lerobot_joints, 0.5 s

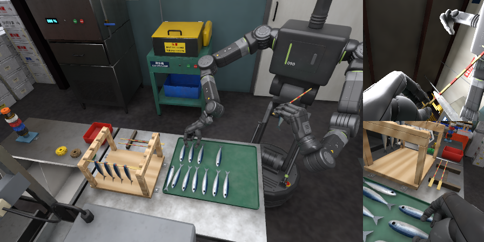R joints 61 43 -80 84 25 -72 126, 601 -305 51, 38 19 -90, 43 -90 0, 17, tips 15 25 124, 15 69 126, 6 43 74, -10 40 66, -22 39 59. L joints 51 7 -19 54 -39 102 97, 456 25 331, -40 -90 -17, 25 7 -97, 0, tips 16 -39 124, 21 -54 126, 4 -51 125, -13 -48 121, -28 -49 109. Torso joints 381. Base. Camera 1167 105 876, -57 -46 -68, -58 81 -7
{"right_j1.pos": 60.9, "right_j2.pos": 43.1, "right_j3.pos": -79.6, "right_j4.pos": 84.2, "right_j5.pos": 25.0, "right_j6.pos": -71.6, "right_j7.pos": 126.4, "right_grip.pos": 18, "right_thumb_x.pos": 15.4, "right_thumb_y.pos": 24.5, "right_thumb_z.pos": 124.1, "right_index_x.pos": 15.4, "right_index_y.pos": 69.4, "right_index_z.pos": 125.8, "right_middle_x.pos": 6.5, "right_middle_y.pos": 43.3, "right_middle_z.pos": 74.2, "right_ring_x.pos": -9.9, "right_ring_y.pos": 40.4, "right_ring_z.pos": 66.0, "right_little_x.pos": -21.6, "right_little_y.pos": 38.7, "right_little_z.pos": 59.0, "left_j1.pos": 51.3, "left_j2.pos": 6.9, "left_j3.pos": -19.5, "left_j4.pos": 54.0, "left_j5.pos": -39.5, "left_j6.pos": 102.0, "left_j7.pos": 97.4, "left_grip.pos": 0, "left_thumb_x.pos": 15.6, "left_thumb_y.pos": -39.2, "left_thumb_z.pos": 123.8, "left_index_x.pos": 20.9, "left_index_y.pos": -54.2, "left_index_z.pos": 125.6, "left_middle_x.pos": 4.1, "left_middle_y.pos": -50.9, "left_middle_z.pos": 124.7, "left_ring_x.pos": -12.6, "left_ring_y.pos": -48.0, "left_ring_z.pos": 121.2, "left_little_x.pos": -28.0, "left_little_y.pos": -49.5, "left_little_z.pos": 109.2, "t1.pos": 380.6, "forward.pos": 0.0, "left.pos": 0.0, "turn_left.pos": 0.0}

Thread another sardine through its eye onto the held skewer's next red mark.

{"right_j1.pos": 59.2, "right_j2.pos": 42.1, "right_j3.pos": -79.8, "right_j4.pos": 81.9, "right_j5.pos": 23.5, "right_j6.pos": -70.0, "right_j7.pos": 127.2, "right_grip.pos": 18, "right_thumb_x.pos": 15.6, "right_thumb_y.pos": 24.1, "right_thumb_z.pos": 124.1, "right_index_x.pos": 15.3, "right_index_y.pos": 69.1, "right_index_z.pos": 125.8, "right_middle_x.pos": 6.4, "right_middle_y.pos": 43.4, "right_middle_z.pos": 74.4, "right_ring_x.pos": -9.9, "right_ring_y.pos": 40.6, "right_ring_z.pos": 65.7, "right_little_x.pos": -21.3, "right_little_y.pos": 38.7, "right_little_z.pos": 59.1, "left_j1.pos": 51.3, "left_j2.pos": 6.9, "left_j3.pos": -19.5, "left_j4.pos": 54.0, "left_j5.pos": -39.5, "left_j6.pos": 102.0, "left_j7.pos": 97.4, "left_grip.pos": 0, "left_thumb_x.pos": 15.4, "left_thumb_y.pos": -53.2, "left_thumb_z.pos": 118.8, "left_index_x.pos": 20.8, "left_index_y.pos": -43.9, "left_index_z.pos": 121.7, "left_middle_x.pos": 4.0, "left_middle_y.pos": -46.5, "left_middle_z.pos": 122.9, "left_ring_x.pos": -12.1, "left_ring_y.pos": -46.4, "left_ring_z.pos": 119.9, "left_little_x.pos": -28.0, "left_little_y.pos": -49.4, "left_little_z.pos": 109.2, "t1.pos": 380.6, "forward.pos": 0.0, "left.pos": -0.1, "turn_left.pos": 0.0}
